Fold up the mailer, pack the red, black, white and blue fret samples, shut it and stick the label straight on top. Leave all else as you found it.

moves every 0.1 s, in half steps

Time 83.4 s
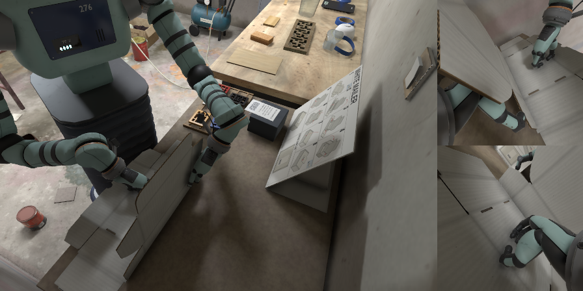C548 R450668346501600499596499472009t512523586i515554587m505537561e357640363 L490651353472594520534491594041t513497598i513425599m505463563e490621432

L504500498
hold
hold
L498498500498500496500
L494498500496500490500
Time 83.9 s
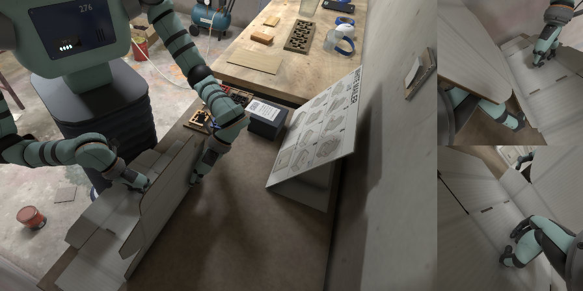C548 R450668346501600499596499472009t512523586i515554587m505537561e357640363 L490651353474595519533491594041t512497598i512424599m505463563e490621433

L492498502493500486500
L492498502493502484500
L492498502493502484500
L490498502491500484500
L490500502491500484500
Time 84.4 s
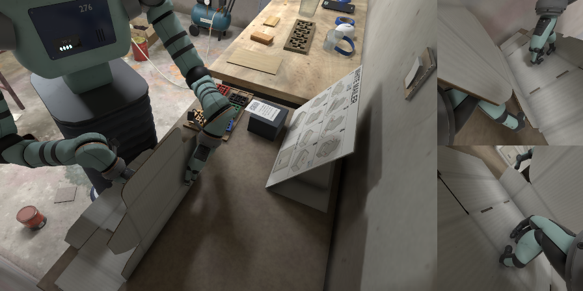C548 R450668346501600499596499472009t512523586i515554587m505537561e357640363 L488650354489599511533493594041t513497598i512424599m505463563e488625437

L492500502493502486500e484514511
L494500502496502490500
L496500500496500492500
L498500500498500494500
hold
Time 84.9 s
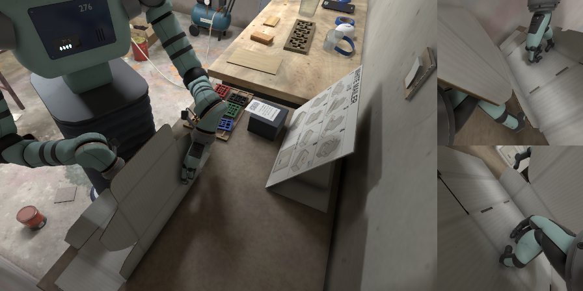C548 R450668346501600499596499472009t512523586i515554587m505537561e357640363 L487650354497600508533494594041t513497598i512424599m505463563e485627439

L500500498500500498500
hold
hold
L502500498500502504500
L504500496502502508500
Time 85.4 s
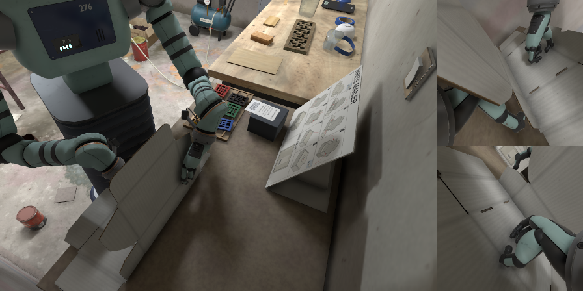C548 R450668346501600499596499472009t512523586i515554587m505537561e356640363 L487650354496600508534494594041t513497598i512424599m505463563e485627439

L508500496502502508500t500499500
L508502496502502510500
L506502498504502510500
L506502498504502508500
L508502496502502508500
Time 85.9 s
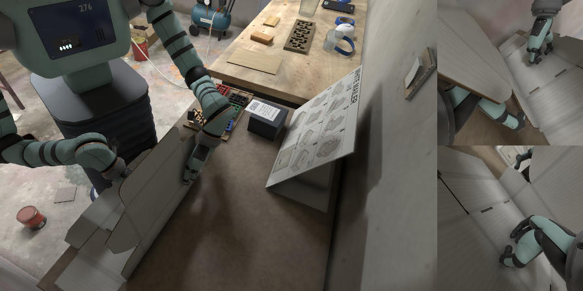C548 R450668346501600499596499472009t512523586i515554587m505537561e356640363 L488650354488599512536493593040t513497598i512424599m505463563e487625437

L508502496502502510500
L506502498504502510500
L506502498504502508500
L506502496502502508500
L506500496502504508500
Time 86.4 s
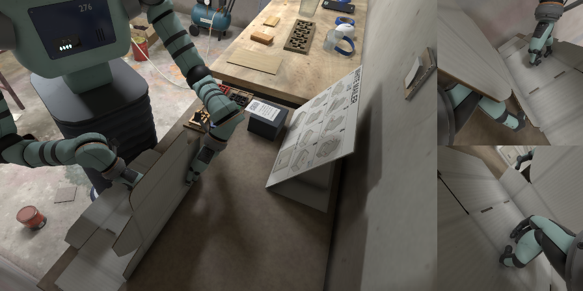C548 R450668346501600499596499472009t512523586i515554587m505537561e356640363 L490651354480597516539493592040t513497598i512424599m505463563e489623435

L506500496502504508500
L506502496502502510500
L506502498502502510500
L506500498504502508500
L506500496504502508500t499500500
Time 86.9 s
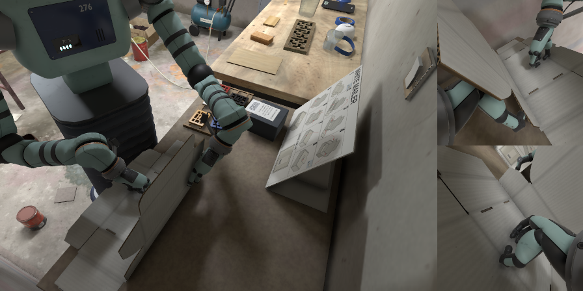C548 R450668346501600499596499472009t512523586i515554587m505537561e356640363 L491651353473594520542493591040t513497598i512424599m505463563e490620432

L506500496502502508500
hold
hold
hold
L504500498502500504500
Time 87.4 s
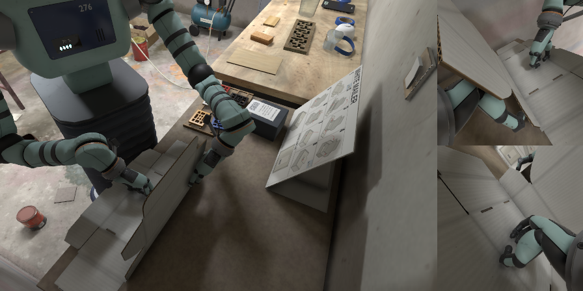C548 R450668346501600499596499472009t512523586i515554587m505537561e356640363 L491651353470593520543494590040t512497598i512424599m505463563e490619430

L506502496504500508500
L506502496504500508500
L506502496504500508500
L506502496504500508500
L506502496504500510500
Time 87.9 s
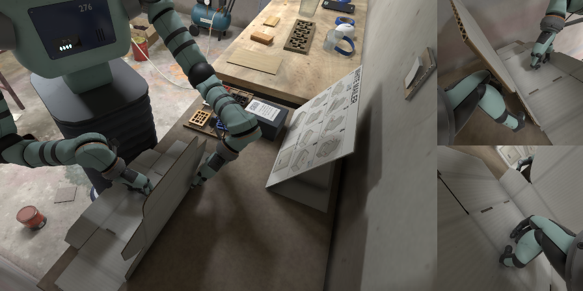C548 R450668346501600499596499472009t512523586i515554587m505537561e356640363 L492652352463590524543494590040t512497598i512424599m505463563e491616427

L506500496504500510500
L508502496504500508500
L508502496504500508500
L506502496504500508500
L506502496504500508500
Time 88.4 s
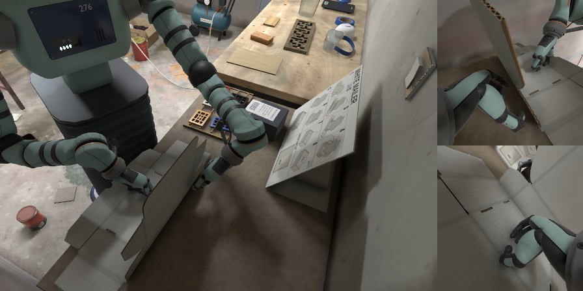C548 R450668346501600499596499472009t512523586i515554587m505537561e356640363 L494652351456585528544494590040t512497598i512424599m505463563e492612423

L506500496504500508500
L504500498504500506500
L504500498502500504500
hold
L502500498
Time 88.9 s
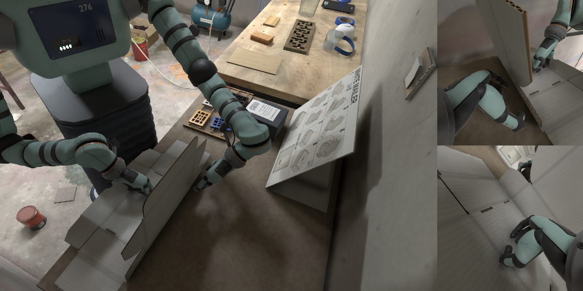C548 R450668346501600499596499472009t512523586i515554587m505537561e356640363 L494653351451582530544494589040t512497598i512424599m505463563e492609420

hold
hold
L502480502
L502462504500500498500
L502456506498500496500
L502454506498500496500
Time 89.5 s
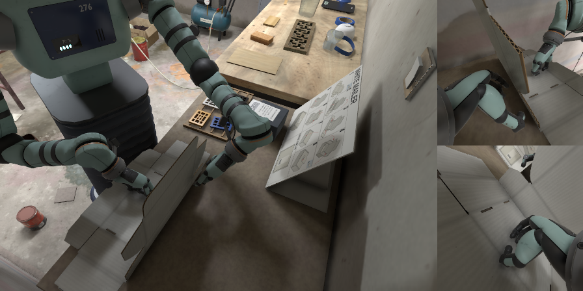C548 R450668346501600500596499472009t512523586i515554587m505537561e356640363 L495646352453584529544494590040t512497598i512424599m505463563e494610422

L502454506498500496500
L500456506498500496500
L490462508494500488500
L480472511489500476500
L472484513487500472500
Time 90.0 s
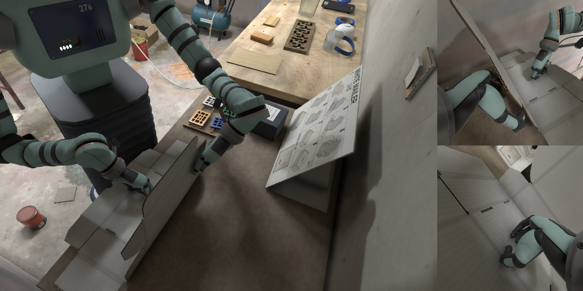C548 R450668346501600500596499472009t512523586i515554587m505537561e356640363 L493636354464590524543493590040t512497598i512424599m505463563e496613429

L473492515487500474500e487536531
L472496513489500476500
L474498511489500478500
L478498509491500480500
L480500507491502482500i501500500
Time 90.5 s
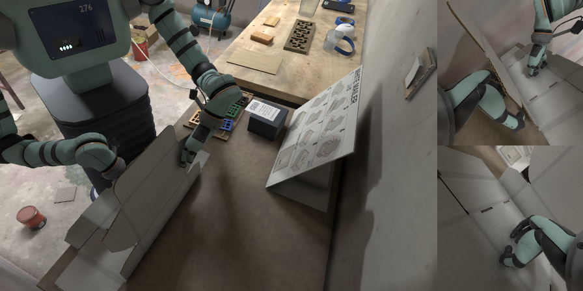C548 R450668346501600500596499472009t512523586i515554587m505537561e357640363 L487635357484598513541494591040t512497598i512424599m505463563e493621437

L482502507493502484500
L484502507493500486500
L492500504496500492500i500500499
L498500500
hold
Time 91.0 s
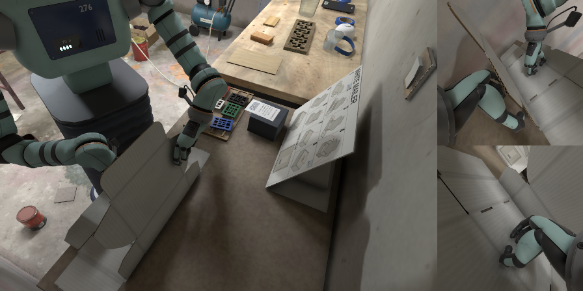C548 R450668346501600499596499472009t512523586i515554587m505537561e357640363 L483635359496600507541495591040t512497598i513424598m505463563e491624439

hold
L498478500
L494460502502500502500i500500501e514484491
L490456504
L486460505t501500500
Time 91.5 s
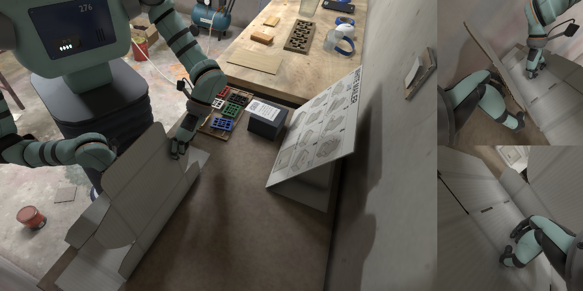C548 R450668346501600499596499472009t512523586i515554587m505537561e356640363 L482629360496600508541494591040t512497598i513424598m505463563e493621438

L484464505500500500500
L484470507498500498500
L482480509498500496500
L482490509498500494500
L490498504
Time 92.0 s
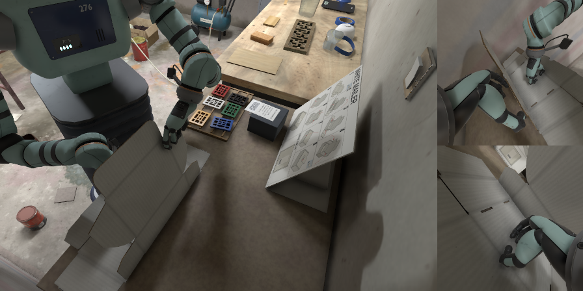C548 R450668346501600499596499472009t512523586i515554587m505537561e357640363 L477622362498600507540495591040t513497598i513424599m505463563e496619438

hold
L500498498
hold
L500500498
L490504504498500496500e488512502
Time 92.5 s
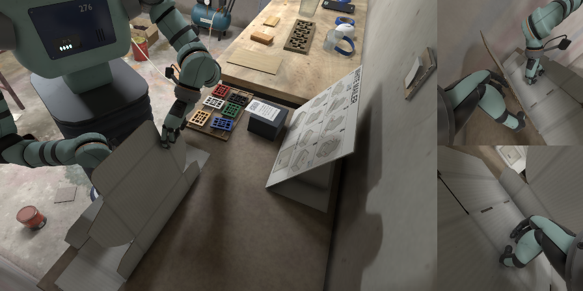C548 R450668346501600499596499472009t512523586i515554587m505537561e357640363 L476622362499600506540495591040t513497598i513424599m505463563e496619438

L478508509496500490500
L474510511494500488500
L476510511494502488500i501500499
L478510509495502486500
L480512509495500486500
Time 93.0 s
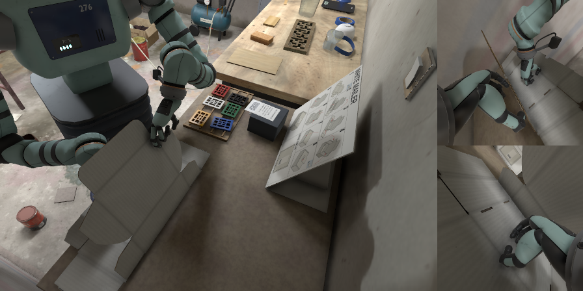C548 R450668346501600499596499472009t512523586i515554587m505537561e357640363 L470625366512599500540495591040t513497598i513425598m505463563e492623441

L480512509494500488500
L482510507496500490500
L490504504498500494500i499500501
L498500500
hold
hold
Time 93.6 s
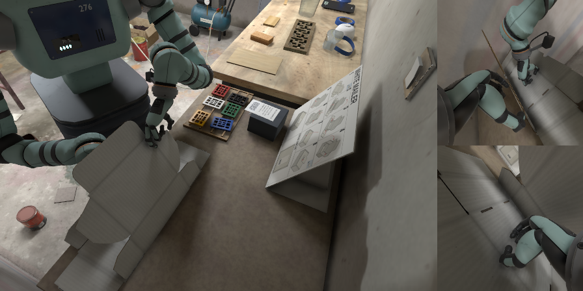C548 R450668346501600499596499472009t512523586i515554587m505537561e357640363 L467627367518598497540496592040t513497598i512424598m505463563e489626443

hold
L518494491506500512500e506492492
L533488483511500524500e517482483
L541486478515500527500e525474481
L545484476515500529500
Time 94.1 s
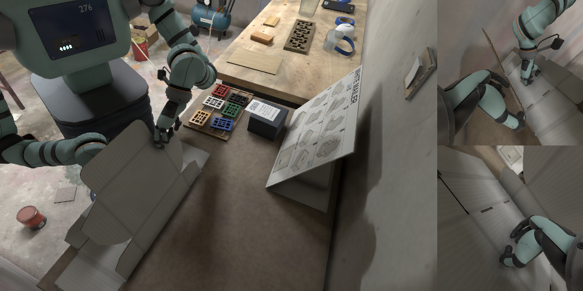C548 R450668346501600499596499472009t512524586i515554587m505537561e357640363 L472625365504600505541494591040t513497598i512424599m505463563e493623440

L545486476513500530500
L545492478511500526500
L541496480511500522500
L537498483509498520500
L531502485509498518500
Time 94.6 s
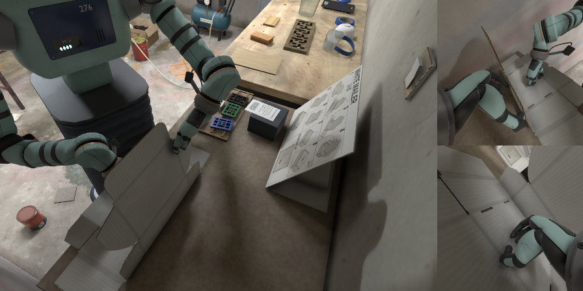C548 R450668346501600499596499472009t512523586i515554587m505537561e356640363 L483623359478596517542494591040t513497598i512424599m505463563e498615435

L528504487507498514500
L526504489506498512500e499492486
L526504489506498512500
L524506489506498512500
L524508491506498512500
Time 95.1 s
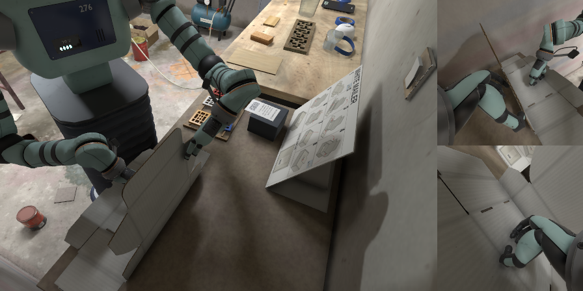C548 R450668346501600499596499472009t512523586i515554587m505537561e357640363 L490625357466591522541493591040t513497598i512424599m505463563e499612432

L524510491506498510500
L524512491506498510500
L522512491506498510500
L520510493504498508500
L512506496
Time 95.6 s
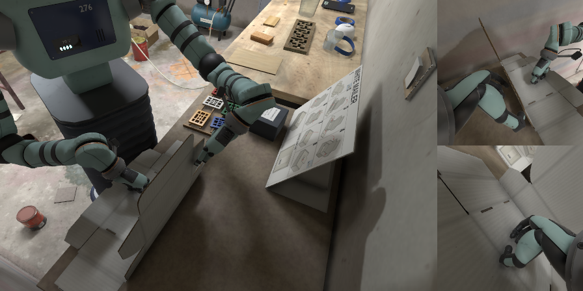C548 R450668346501600499596499472009t512523586i515554587m505537561e356640363 L495628355458587527541492591040t513497598i512424599m505463563e500608428

hold
L500498498500500500500
hold
R500498498500500500500
hold
L500498500
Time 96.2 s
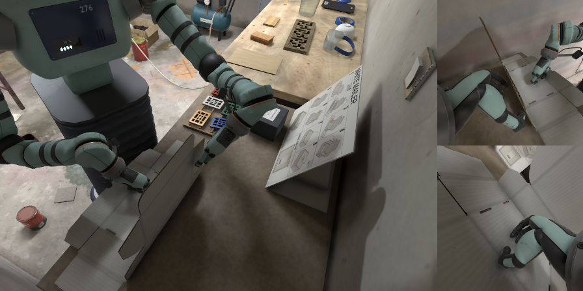C548 R450667346501600500596499472014t513520589i514557590m505537561e357640363 L496628354457586527541492591040t513497598i512424599m505463563e500608428

R498504502
hold
R498496502
hold
hold
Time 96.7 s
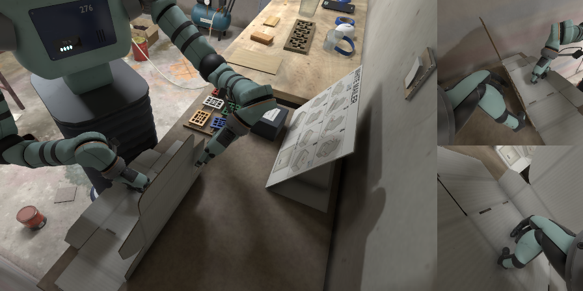C548 R450667346501600500596499472016t513519590i514559591m505537561e357640363 L495628354457587527541492591040t513497598i512424599m505463563e500608428

hold
hold
Rt501499500i500502500 L507514518498498494500
Rt500495501i499505501m500500501 L515532533494496490500
Rt499492502i499509502 L520540543492496488500
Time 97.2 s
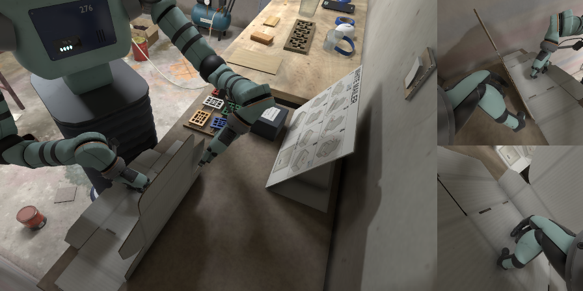C548 R450667346501600500596499472018t514518590i514560591m505537561e357640363 L497632358460589524539493592040t513497598i512424599m505463563e500612433

Rt499490502i499510502m500500501 L522544547491496486500
Rt499491501i499510501m500500501 L520544547491494484500
Rt499492501i499508501 L518540549491492482500
R496496498500500502500i499506500 L508524556491490478500e478542565
R490488498t500494500 L494504560491486472500e475542573
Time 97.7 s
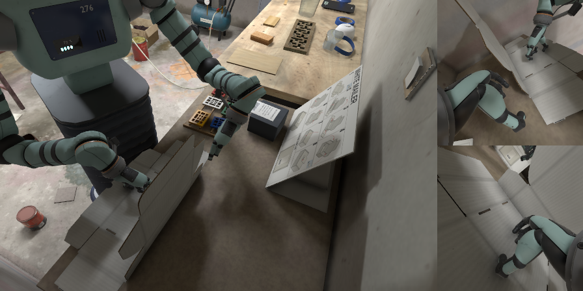C548 R450666346500600500596500472035t512507592i512573593m505536562e357640363 L503643373477597512530495595040t513497598i512424599m505463563e496623450

R476474499500498492500i500501500 L484492563489484470500e473536577
R460466498497498484500t500501500i500498500 L476492561489484470500e463534575
R442474494493498476500t500503500i500497500 L454502550485486473500e440542566
R428484493493496468500 L429512537481490473500e414552559
R422488493493494466500 L417518529479492473500e392552554
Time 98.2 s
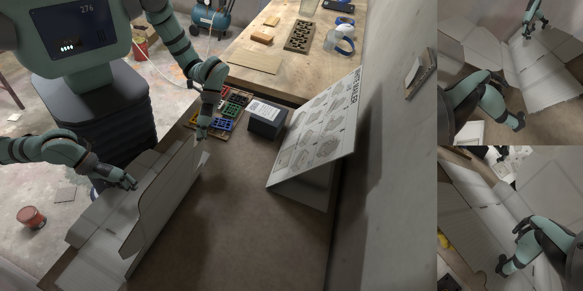C548 R437660345521598495595479475034t512508592i512571593m505536562e339639364 L492644386504600495516505599040t513497598i512424599m505463563e481635470

R422490491491494466500 L415522521477492475500
R428492493491496468500 L424522499483492479500
R440498494493496472500 L439520472491496482500
R464516493495498480500 L458520442500500490500e480508459
R488536492498498488500 L471520417508500498500e523500429
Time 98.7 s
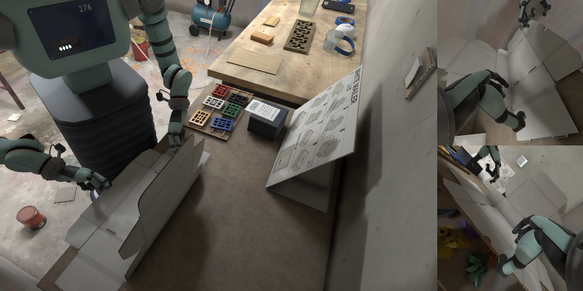C548 R422661343544589490587455481033t512508592i512571593m505536562e313629368 L475650378520597486513511598040t513497598i512424599m505463563e459642473

R504542496 L476520407512500500500e555490416
R510536498 L478520405512502500500e565480413
R506520500 L480518407510502500500e559472410
L479518411508502502500e557462412
L483522423e547464428
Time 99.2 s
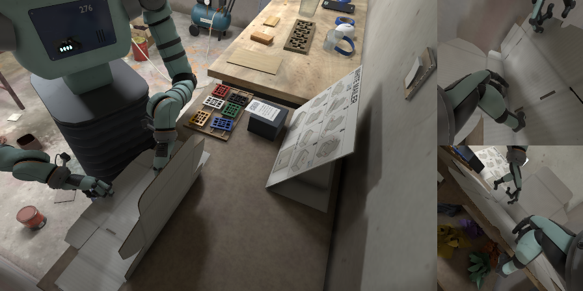C548 R423668342545589490587454481033t512508592i512571593m505536562e314629368 L469657353520598496515501599040t513497598i512424599m505463563e474637448

L492526436500500504500e536468445
L498528450496500506500e529474463
L505526462492500506500e517482477
L505522478
L502518492496500504500
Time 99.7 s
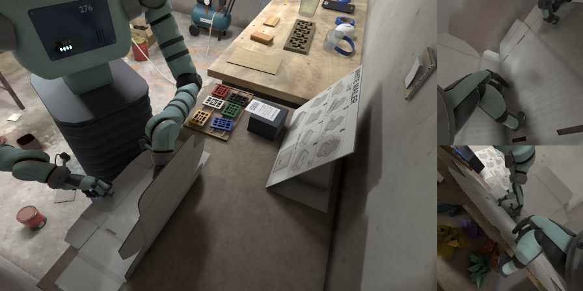C548 R423667342545589490587454481033t512508592i512571593m505536562e314629368 L468664341517598493515504599041t513497597i512424599m505463563e479631439

L502518498
L502524500
L504526500
hold
Lt504500502
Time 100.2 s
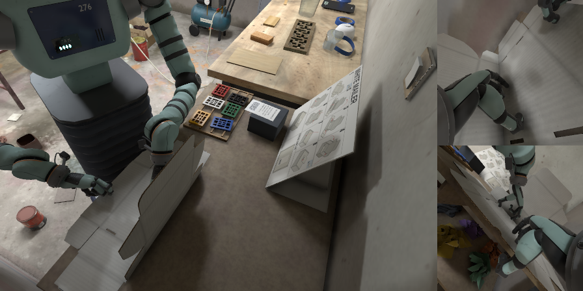C548 R423667343545589490587454481033t512508592i512571593m505536562e314629368 L467665342517598494515504599040t509497596i512424599m505463563e479631438

Lt505500502
Lt506500503
hold
R504500496 Lt507500503
R508502494
R508500494 Lt508499503
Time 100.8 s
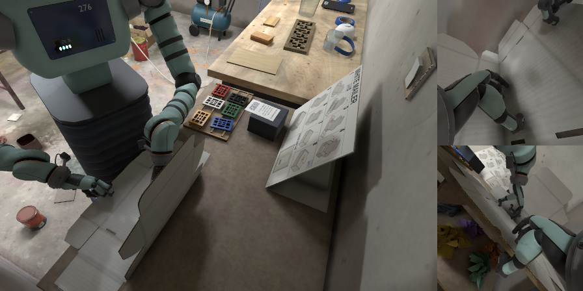C548 R423668342545589490587454481033t512508592i512571593m505536562e314629368 L467665341517598494515503599041t510498597i512424599m505463563e479630437

hold
Lt508499503
Lt509498503
Lt509498502
R512500496
R528500491 Lt510498502
R536500489 Lt510498502
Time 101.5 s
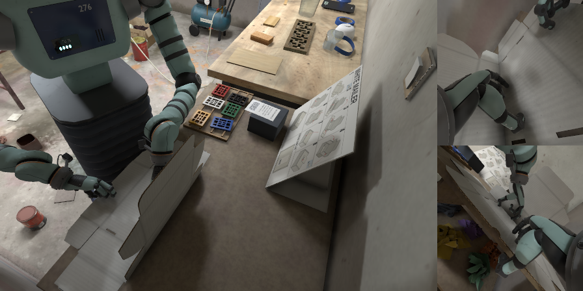C548 R426668341545589490587454481033t512508592i512571593m505536562e317631367 L467665341517598495515503599041t511497597i512424599m505463563e479630437

R536498489
R526486491 Lt510498502
R514470493500502500500 Lt511497502
R512456492502506502500
R522448487502508508500t500501500
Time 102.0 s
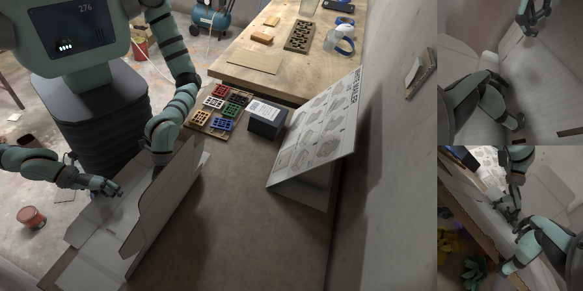C548 R431662340544589490587455479034t513507592i512571593m505536562e322633366 L467664341517598495516503599041t511497597i512424599m505463563e479630437

R535448481503508514500
R547452476505510518500t500503499 Lt512497502
R555464472507510520500
R559478470507510520500
R559494470505510516500t500503499
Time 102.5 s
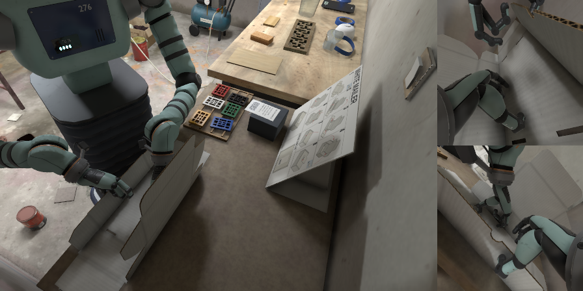C548 R442653334529595491590470470034t513507592i512571593m505536562e340638360 L468664341517598495516503599041t512497597i512424599m505463563e479630437

R559506470502510512500t500503499 Lt512497502
R551516474502508508500
R539522479500506502500t499503499 Lt513496501
R525518485500504500500t499503499
R512510492
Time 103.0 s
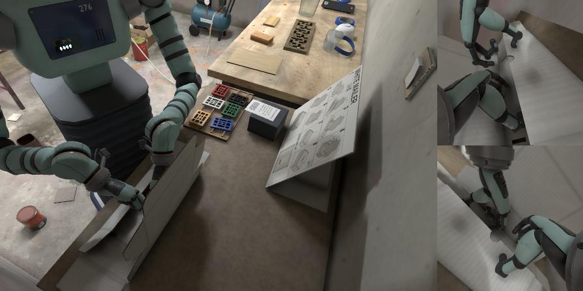C548 R453656328522597491590476464033t513508591i512571593m505536562e354638357 L468665341517598495516503599040t512496597i512424599m505463563e479630437

R508508494
Rt500503500
hold
Lt514498502
hold
Rt500503501
L504524500t514498501
Lt515498501
hold
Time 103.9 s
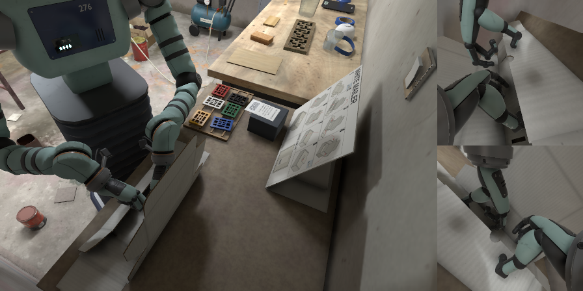C548 R453656328522597491590476463034t512507592i512571593m505536562e354638357 L468665341517598494516503599039t512496596i512424599m505463563e479630437

hold
hold
hold
hold
Lt513498502
hold
hold
hold
hold
Rt501504501
Lt512497502
Rt501505501
hold
hold
Rt501505502
hold
hold
Lt511497502
Rt501506501
hold
hold
hold
hold
Rt501507501
Lt510497502
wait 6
Lt510496502
Rt501508500
hold
hold
hold
hold
Lt510496502
hold
hold
hold
hold
Rt501508501
hold
hold
hold
Rt502508501
hold
hold
Lt509496502
hold
hold
hold
hold
hold
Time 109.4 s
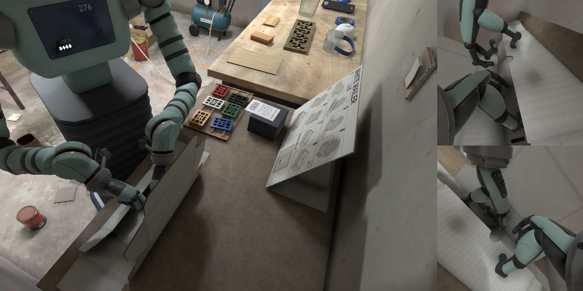C548 R453656328522597491590476463033t513508592i512571593m505536562e354638357 L468665342517598494516504599039t511496596i512424599m505463563e479630437

R500500498500498498500
R490490502500492498500t501508502
R480484507500490498500
R472484511500492498500
R470488511500494496500t500502500 Lt509495502
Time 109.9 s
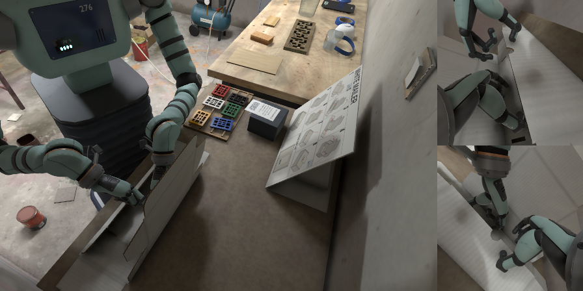C548 R449653330523597491591475468027t514514594i512571593m505536562e349637356 L468665341516598494516503599040t512496596i512424599m505463563e479630437

R472494509500494494500t500499499
R474498509498496494500t500497499
R476502509498496492500t499496499
R478504509500496492500t499496499
R478504509498496492500t499496499 Lt508495502
